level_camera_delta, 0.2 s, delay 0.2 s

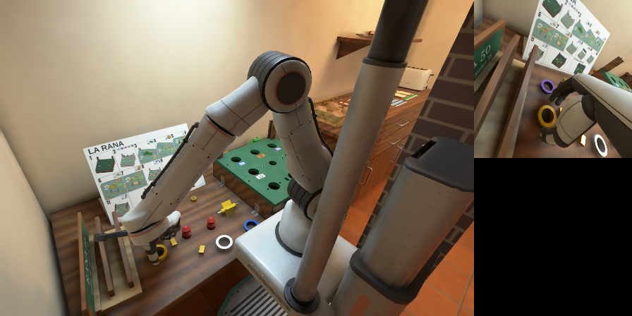R -225 664 505, 0 100 0, -17 0 99, 74, tips 22 19 176, 33 114 178, 9 114 178, -14 57 94, -30 55 85. Base. Camera 705, 3 52 85, 100 -5 0

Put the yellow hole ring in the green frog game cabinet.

R500513500500500500500t500500500i500500500m500500500r500500500l500500500
